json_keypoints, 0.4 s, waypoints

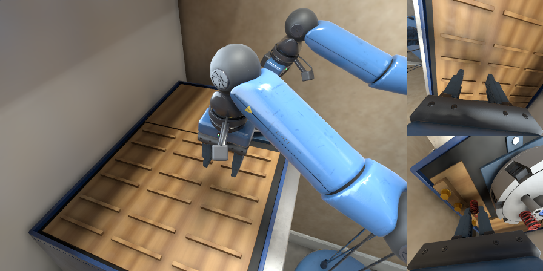R 505 -159 60, 36 0 -93, 1 100 0, 18. L 426 189 82, 13 -1 -99, 96 25 13, 52. Base. Camera 208 501 476, 49 -59 -64, -80 -60 -6
{"right": {"points": [461.6, -158.9, 172.1, 504.3, -178.3, 60.1, 504.8, -140.5, 60.1]}, "left": {"points": [409.9, 190.9, 200.4, 460.4, 198.4, 86.1, 391.7, 180.4, 77.0]}, "base": [0.0, 0.0, 0.000]}

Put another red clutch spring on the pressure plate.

{"right": {"points": [449.7, -142.9, 232.2, 492.3, -159.3, 120.1, 492.7, -127.7, 120.1]}, "left": {"points": [410.6, 190.9, 200.7, 461.1, 198.3, 86.4, 392.4, 180.3, 77.3]}, "base": [-0.4, -0.3, 0.000]}
